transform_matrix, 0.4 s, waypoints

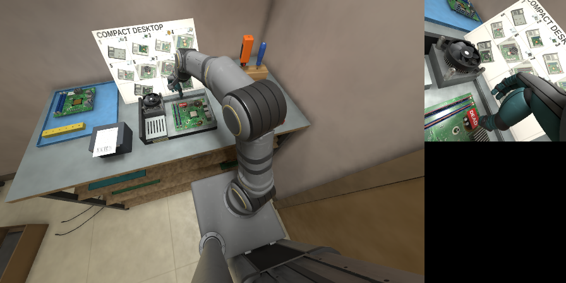R 539 151 93, 1 0 -100, 90 44 1, 44, tips 13 11 104, 18 68 106, 3 68 106. Base. Camera 4 140 534, 48 -14 -86, -28 -96 0
matrix: -0.436 0.900 0.005 0.539 0.900 0.436 0.004 0.151 0.001 0.006 -1.000 0.093; gripper: 0.044; thumb: 0.013 0.011 0.104; index: 0.018 0.068 0.106; middle: 0.003 0.068 0.106
base: 0.000 0.000 0.000

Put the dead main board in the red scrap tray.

matrix: 0.018 1.000 -0.001 0.536 1.000 -0.018 0.001 0.099 0.001 -0.001 -1.000 0.065; middle: 0.003 0.068 0.105
